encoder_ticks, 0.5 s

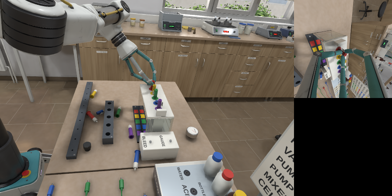R joints 69 29 -78 85 -152 89 -77, 714 -185 170, 56 -40 -73, 43 -61 67, 10, tips 0 -9 198, 12 6 200, -11 6 200. Torso joints 472. Base. Camera 409 -776 526, 37 75 -55, 92 -38 10
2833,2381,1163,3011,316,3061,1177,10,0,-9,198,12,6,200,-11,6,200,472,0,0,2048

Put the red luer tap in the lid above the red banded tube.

2832,2381,1163,3010,317,3060,1177,21,0,-16,198,18,9,200,-17,9,200,472,0,0,2048
